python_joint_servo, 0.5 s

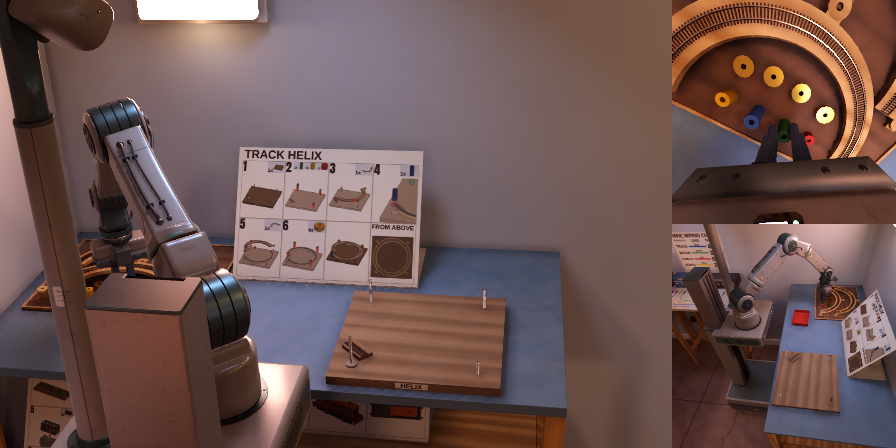R joints -44 51 -8 86 9 44 -4, 519 366 39, 0 0 -100, 59 -80 0, 17. Torso joints 592. Base. Camera -1141 -486 1039, 88 20 -44, 20 -98 -5
arm.servo_j([-0.770, 0.898, -0.147, 1.495, 0.160, 0.763, -0.075])
arm.gripper.move(0.017)
torso.move(0.592)
base.move(0.000, 0.000, 0.000)

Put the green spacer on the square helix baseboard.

arm.servo_j([-0.742, 0.700, -0.207, 1.608, 0.170, 0.851, -0.092])
arm.gripper.move(0.000)
